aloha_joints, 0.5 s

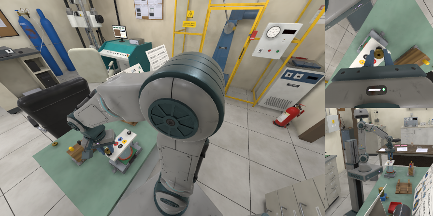R joints -36 -3 -5 129 -1 55 -128, 339 163 1046, 1 -1 -100, 35 94 -1, 26. Torso joints 509. Base. Camera -8 101 1528, 61 -44 -66, -59 -81 0
[-0.628, -0.060, -0.089, 2.247, -0.019, 0.953, -2.235, 0.24, 0.509, 0.000, 0.000, 0.000]

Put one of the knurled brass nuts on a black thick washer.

[-0.630, -0.057, -0.086, 2.256, -0.019, 0.940, -2.230, 0.15, 0.509, 0.000, 0.000, 0.000]
